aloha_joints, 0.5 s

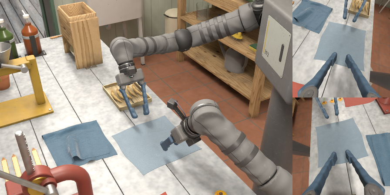R joints 63 19 -53 72 -126 110 -101, 581 -12 934, -20 55 -81, 94 34 0, 31. L joints 23 39 -16 122 -148 107 -52, 495 172 934, 31 -53 -79, -87 -50 0, 31. Camera 640 1046 1701, -7 -83 -55, -99 10 -3
[0.394, 0.676, -0.279, 2.134, -2.581, 1.867, -0.905, 0.25, 1.091, 0.336, -0.933, 1.254, -2.198, 1.921, -1.767, 0.25]

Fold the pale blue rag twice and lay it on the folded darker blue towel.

[0.327, 0.674, -0.301, 2.101, -2.574, 1.759, -0.910, 0.25, 1.041, 0.329, -0.940, 1.227, -2.204, 1.865, -1.790, 0.25]
